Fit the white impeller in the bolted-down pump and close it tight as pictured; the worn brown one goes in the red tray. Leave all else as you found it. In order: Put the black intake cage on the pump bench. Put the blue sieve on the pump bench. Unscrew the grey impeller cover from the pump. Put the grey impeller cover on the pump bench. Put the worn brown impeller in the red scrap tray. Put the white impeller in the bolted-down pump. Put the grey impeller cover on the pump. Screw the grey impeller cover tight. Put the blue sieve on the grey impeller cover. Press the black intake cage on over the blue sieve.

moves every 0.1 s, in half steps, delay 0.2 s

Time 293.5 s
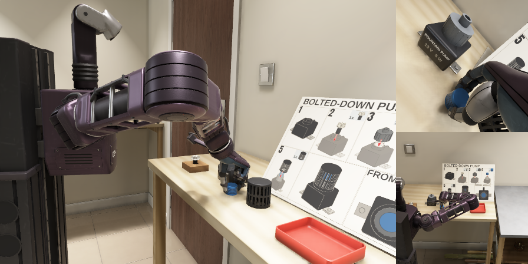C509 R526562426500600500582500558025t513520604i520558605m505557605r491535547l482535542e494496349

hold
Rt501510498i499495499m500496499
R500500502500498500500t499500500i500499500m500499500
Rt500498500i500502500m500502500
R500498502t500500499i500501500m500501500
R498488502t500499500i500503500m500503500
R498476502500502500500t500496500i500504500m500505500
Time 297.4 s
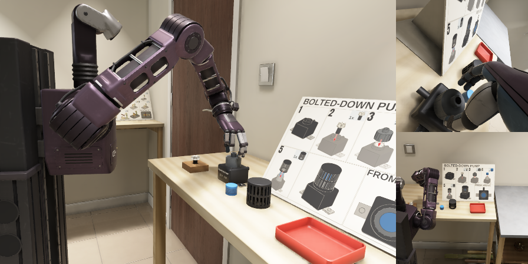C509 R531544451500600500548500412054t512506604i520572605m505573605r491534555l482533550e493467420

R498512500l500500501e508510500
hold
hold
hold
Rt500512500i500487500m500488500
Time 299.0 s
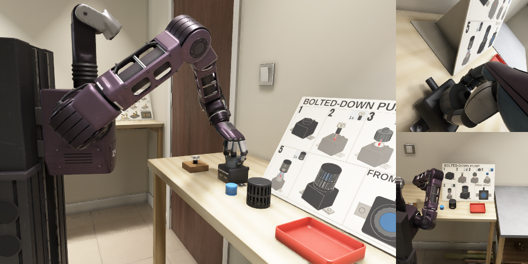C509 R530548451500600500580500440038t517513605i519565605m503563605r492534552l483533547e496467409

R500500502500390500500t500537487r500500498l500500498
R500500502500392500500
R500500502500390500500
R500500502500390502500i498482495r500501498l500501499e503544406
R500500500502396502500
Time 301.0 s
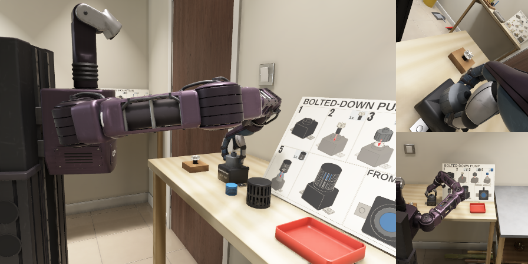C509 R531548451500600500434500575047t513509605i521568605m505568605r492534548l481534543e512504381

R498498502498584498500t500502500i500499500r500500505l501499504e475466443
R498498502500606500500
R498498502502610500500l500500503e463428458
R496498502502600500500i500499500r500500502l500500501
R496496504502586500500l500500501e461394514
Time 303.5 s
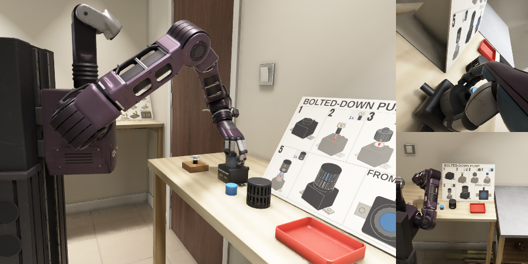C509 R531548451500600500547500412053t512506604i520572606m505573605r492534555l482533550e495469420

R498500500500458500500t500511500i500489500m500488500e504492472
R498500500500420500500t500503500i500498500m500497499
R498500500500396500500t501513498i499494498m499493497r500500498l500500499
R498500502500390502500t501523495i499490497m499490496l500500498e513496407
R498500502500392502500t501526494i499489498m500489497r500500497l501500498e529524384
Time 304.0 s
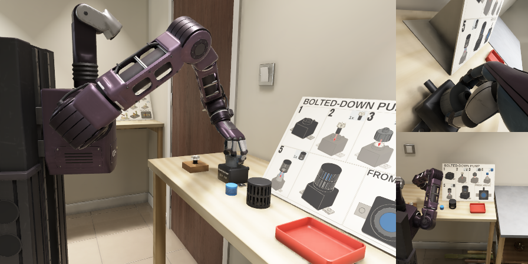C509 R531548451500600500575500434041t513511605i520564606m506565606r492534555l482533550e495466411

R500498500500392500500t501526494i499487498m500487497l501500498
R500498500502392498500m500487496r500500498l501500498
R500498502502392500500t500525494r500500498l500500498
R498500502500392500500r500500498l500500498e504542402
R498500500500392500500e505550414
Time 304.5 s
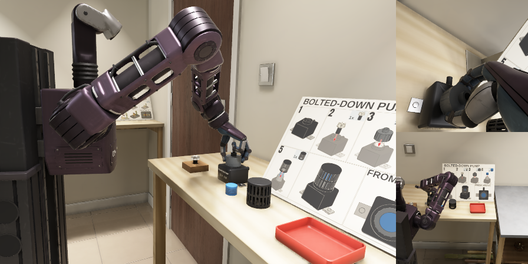C509 R531548452500600500598500522039t514512605i521563605m505564605r492534552l483533547e500473384

R500500500502400500500r500500498l500500498
R500500500502410502500
R500498502500416500500
R502500502500414500500r499501499l500501499
R502500502502410502500
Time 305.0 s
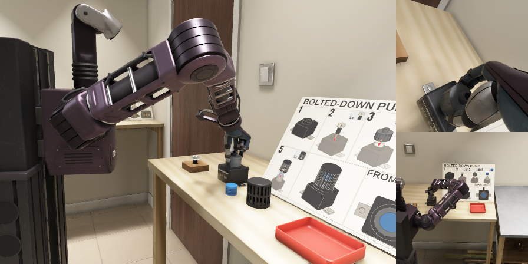C509 R530548452500600499547501588039t513513605i521563606m505564605r492533549l482533544e502485370

R502500502502402502500e533578514
R500498502500396502500
R500498502500392502500t498525493r500501499l500501499
R500498502500396504500t498519496i498490498m500491498e528532572
R500498502502432502500t499506499i499497499m500497499l501500500
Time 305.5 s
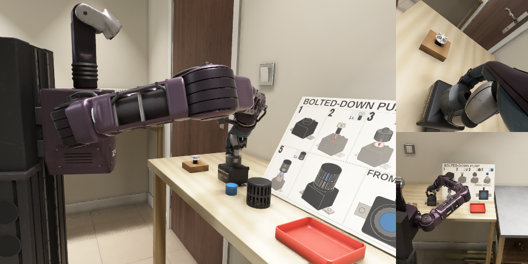C509 R530548451501600499468501595039t514513605i521564606m505564605r491534548l482534544e510502374

R500498504500472502500t500498500i500501500m500501500r500499501l500499501
Rt500497500i500503500m500503500
R498500502498504502500t499495500i500504500m500504500
R498500502500514500500t498493500i500508500m500507500r500500503l501499502
R496498502500528500500t498496500i499506500m500505500r500499503l501498502e490488475
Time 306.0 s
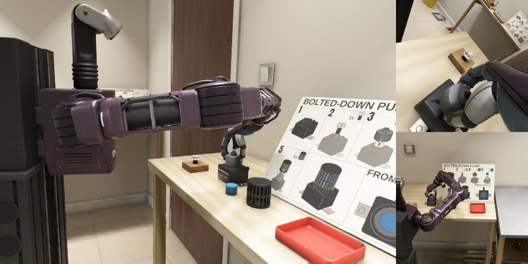C509 R531548451500600500434500575044t515510605i521567606m505567606r492534548l482534544e512504381

R496498502500558500500i499503500m500502500r500499503l500499504
R498498502498586500500t499501500i499499500r500500504l500500503e473462443
R498498502500602500500
R498498502500606500500r500501503l501500501
R496498502502598500500l500500501e463412488
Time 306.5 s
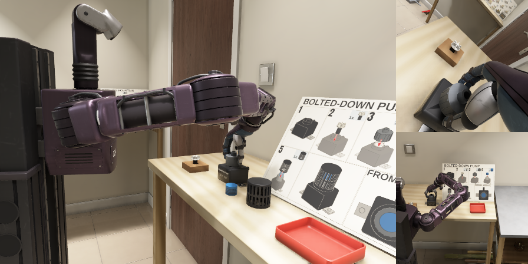C509 R531548451500600499474501597054t513506605i520573606m506572606r492533553l482532548e507497371

R498498502502590500500r500500501l500500501
R498498502500582500500l500500501
R498498500500576500500e470424542
R498498500500574500500e491472525
R498498502500582500500e511508515
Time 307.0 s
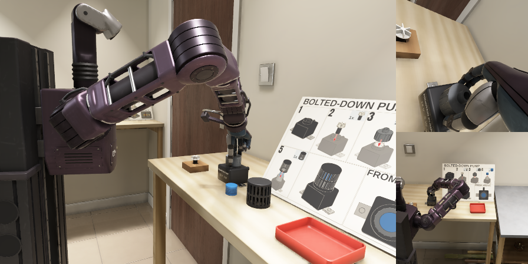C509 R531548452500600499550501587053t513506605i520572606m506572606r492534555l482532549e499475375

R502498502500596498500
R500498504500604498500
R498498504500606498500
R498498502500606498500e496470600
R500500500498608500500e490472609
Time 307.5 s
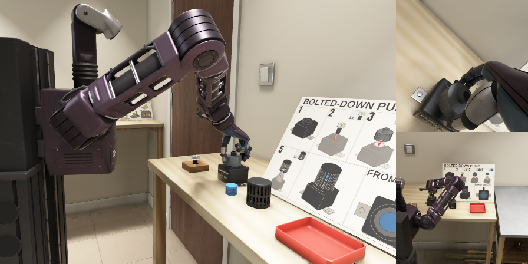C509 R531548451499600500596500527053t513506605i520572606m506572606r492534555l482532550e501473386

R498500500498608500500e486480609
R496500502498608500500e476482610
R496500502498586500500e471482594
R496498504500546500500
R498498502500514500500
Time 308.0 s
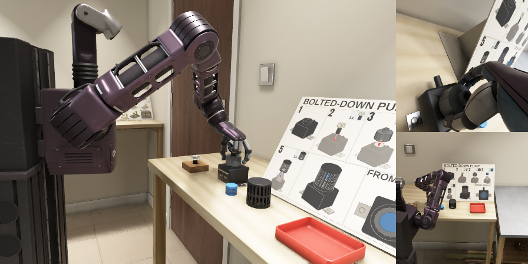C509 R531548451500600500580500441053t513506605i520572606m506572606r492534555l482532550e496468411

hold
hold
Rt500506500i500495500m500494500
Rt500512500i500489500m500488500
Ri500489500m500488500
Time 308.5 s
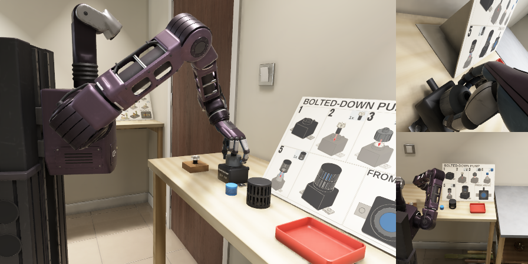C509 R531547451500600500573500431053t513507605i520572606m506572606r492534555l482532550e495467413

Rt500498500i500488500m500490500
Rt500504499i500497499m500497498
Rt500516497i499495498m500494497r500500498l500501499
Rt501527494i499492497m499491496l501500498
Rt501527495i499490498m499489497r500500497l501500498
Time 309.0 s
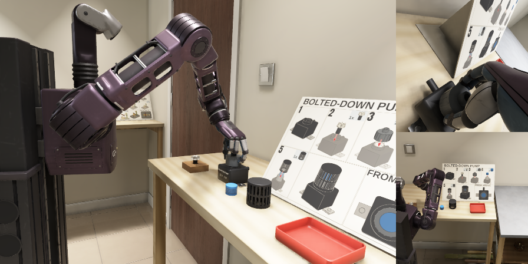C509 R531548451500600500573500431042t513509605i520563606m506564606r492534555l482532550e495467413

R498498500500494500500t501522496i499489498l501500498
R498498500500458500500t500518497i499491498m500490497r500500498l501500498
R498498500500418500500r500500498l500500498
R498498500500394500500i499491499r500500498l500500498e522514395
R498498500500388500500t501521496i499490498m500489497r500500498l500500498e529534376
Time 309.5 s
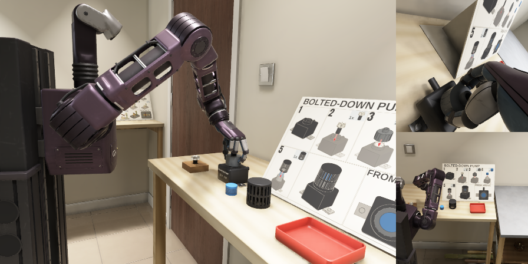C509 R531548452500600500584500445040t513512604i520564605m505564605r492534552l483533546e496466408

R498498500502388500500t501523495i499488498m500488497r500500498l500501498
R498496500500390500500t501526494m500487496r500501498
R498496500500390500500t500526494i499488498e501528406
R498496502500394500500r500501499l500501499e505544414
R500496500502402500500
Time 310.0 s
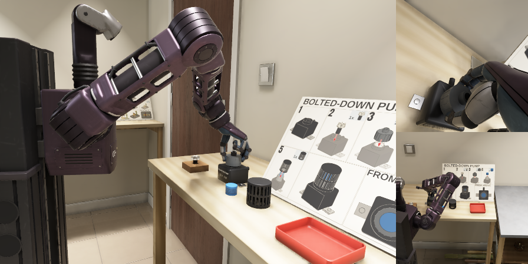C509 R531547452499600499593501536039t514512604i520563605m505564605r492534549l482534544e500474381

R500496500502410500500
R500496500502414500500r499501499l500501500
R500496502502414500500
R500496502502412502500
R500496502500406502500e531576508
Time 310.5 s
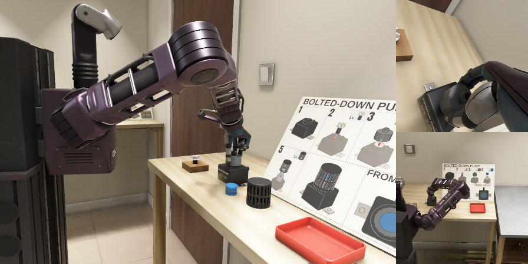C509 R530547452500600499539501592039t514512605i520563605m505564605r492535548l482535543e503487369

R500496502500396502500
R500494502502390500500
R500494502502388502500e532538574
R500494502502418502500
R498494504502460502500e508498534
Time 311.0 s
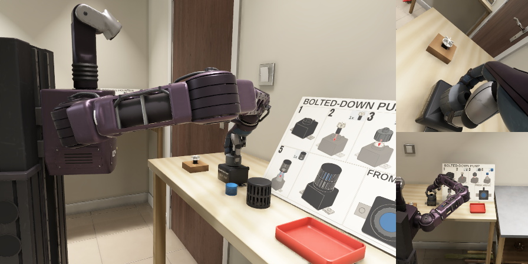C509 R530547451501600499455501590039t514512605i521564606m506564605r491535547l482535543e511503377

R498498502
Rt499525494i498487497r500501499
Rt499524495m500487497
Rt498518497i498490499m500490498
R498490502t499521496i498489498m500489497
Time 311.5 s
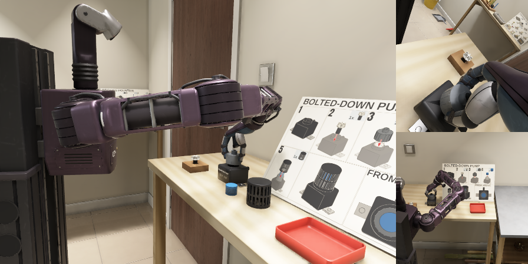C509 R530547451500600500433499574039t514512604i520563605m506564605r491536547l482535543e512503381

R498480502498502500500t500524495i498488498m499487497
R496466502498510500500t500525494i499487497m499487496
R486462497500522500500t502521496i499490498m500489497
R463470484500538498500t502518497i499492498m500490497
R444488473500552498500t503518497e463468414
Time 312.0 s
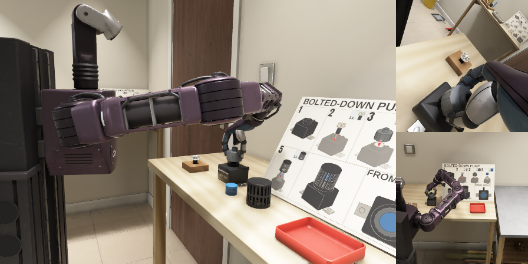C509 R530542452500600500437500577039t511512604i520563605m505565606r491536547l482535543e511500380

R430512468500562500500t503520496i499491498m500489497e452470407
R426534466500568500500t503523495i499489498m500488496
R430552470500570500500t502525494i498488498m499487496
R438560476500568502500t502526494m499487496
R453562483502562502500
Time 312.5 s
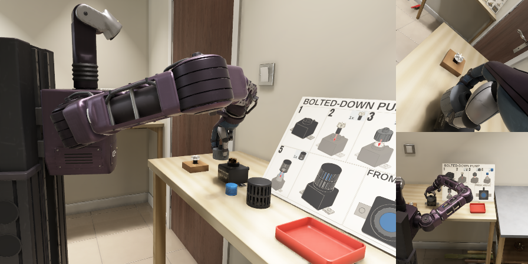C509 R516544444501600499481501598039t512512604i520563605m506564605r491536547l482535543e500493359

R467558488502552502500
R482548495500536500500e502510494
R490538501500524500500
R498526502500514500500t503524494
R500516502t502518497i499491499m500490498
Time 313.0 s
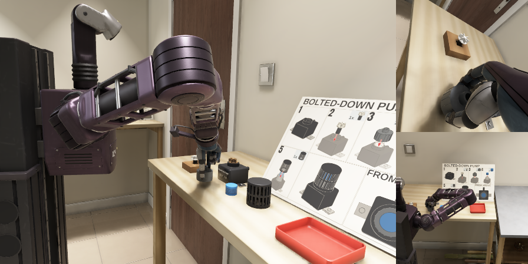C509 R507558440500600500524500597039t512512604i519563605m505564605r491536547l482535543e497492355

hold
Ri499491498
R498500500
hold
Rt501517498i499492499m500492498
Rt500508499i500497499m500496499
R498500502500498500500t500499500i500501500m500501500
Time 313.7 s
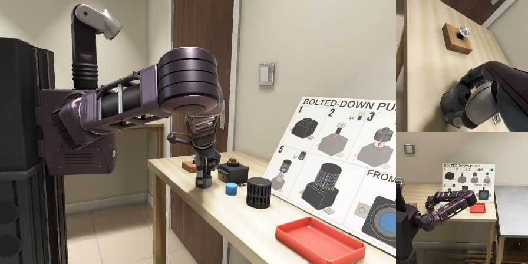C509 R507561440500600500528500596040t513511605i519563605m505564606r491536547l482535543e498494355

Rt500498500i500503500m500503500
Rt500496500i500504500m500504500
R500492502t500490500i500511500m500512500r500500501l500500501
R500480502t500499500i500501500m500503500r500498505l500498504
R502462504500506500500t500505500m500497500r500499504l500499503
R504448506500516500500t500508500r500497504l501498504
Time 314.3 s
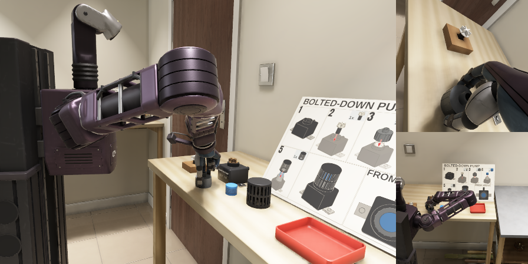C509 R507560440500600500527500596056t513504605i520572605m505573606r491536547l482535543e498493355

R521440511500530500500m500496499r500498503l500500502
R539434520500542500500e493452524
R560438531498552500500r500500502l500500501
R570446538498556500500
R572458538500554498500
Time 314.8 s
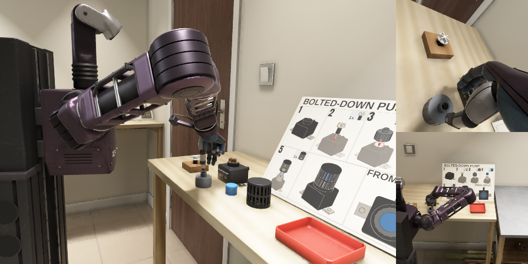C509 R513546443500600500548500588044t513511605i520567605m505567605r491533553l481534548e496483359

R566470532500546498500r500501501l500500501
R552486525500536498500
R537500520500528498500
R521506513500518498500l501500501
R508504506
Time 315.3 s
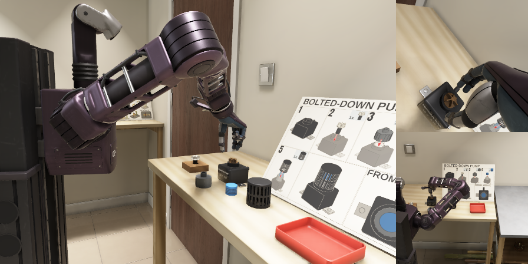C509 R529539451499600500578501562043t513511605i520567605m505567605r491534555l481533549e500478372

hold
Rl500499500
hold
hold
hold
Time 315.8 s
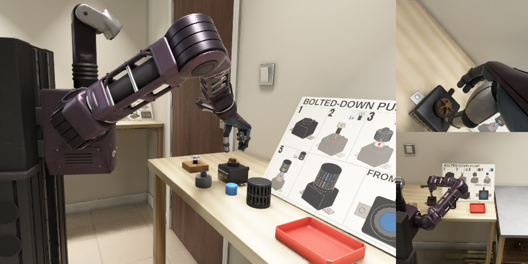C509 R531540452500600500582500558043t513511605i520567605m505567605r491534555l482532550e500478373

R496500502
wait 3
R498506502
R498514502
R498524502e506506506
R500530502t500505500i500495500m500495500e506508506
R500528502
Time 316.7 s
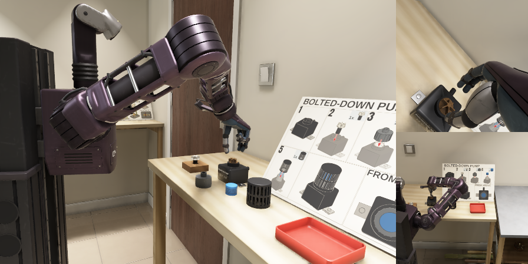C509 R531542452500600500582500558043t513511605i520567605m505567605r491534555l482532550e501479374

R498524502t500502500i500499500m500499500
R498516502t500507499i500497500m500497500r500500499l500500499
R498510502t500503499i500498500m500499500r500500501l501500500
R498504502t500509498i500494499m500495499r500500499l500501499
Rt500498500i501500500m500501500r500500501l500500501
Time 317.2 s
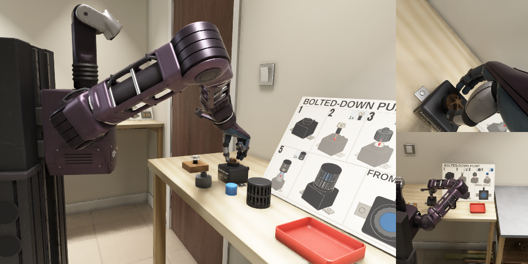C509 R531547452500600500582500558032t513518604i520563605m505562605r492534555l482532549e502481375

Ri500501500
Ri500496501m500497501
Ri500495500m500491500
Ri500495500m500495500
Ri500495500m500495500
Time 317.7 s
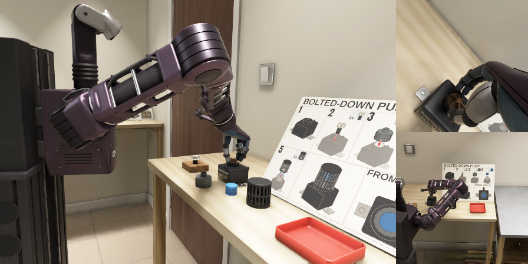C509 R531548452500600500582500558030t513517604i520559606m505560605r492534556l482533550e503482375

Rt500505500i500497500m500499500r500500499
Rt501512498i499495498m500496498r500500498l501500498
Rt501517496i499493497m500494497r500500497
Rt501516496m500493497
Rt501516496i499492498m500492497r500500498l501500498
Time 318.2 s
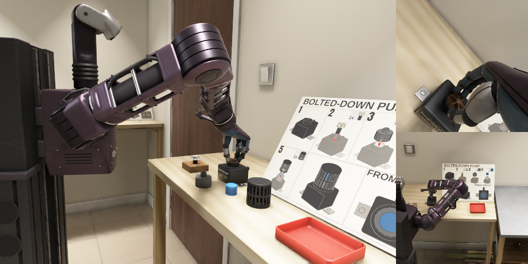C509 R531548452500600500582500558023t513519604i520554605m505555605r492534554l482533549e503482375

R498494502r500500498
R498484502r500500498l501500498
R498468502r500500498l500500498
R498456498
R503450482500502500500r500500498l500500498
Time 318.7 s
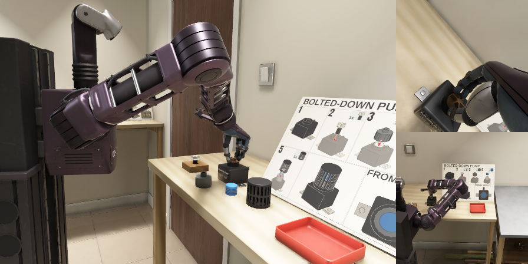C509 R531546452500600500582500558022t513519604i520554605m505554605r492533551l483533547e502480374

R510452461500506500500
R520466431500510500500e469494442
R527482406500514500500r500501498l500501499e464508426
R530494394500514500500e463522418
R532500390498514500500e461530420
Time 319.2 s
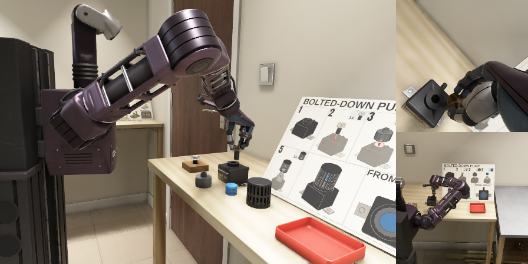C509 R534536442500600500584500554022t513519604i520554605m505554605r492533549l482533544e495478363

R532502390498514500500e460532426
R532506390498514500500e458536430
R532508392500514500500e462546436
R532508392500516500500e465554442
R532510390498516500500
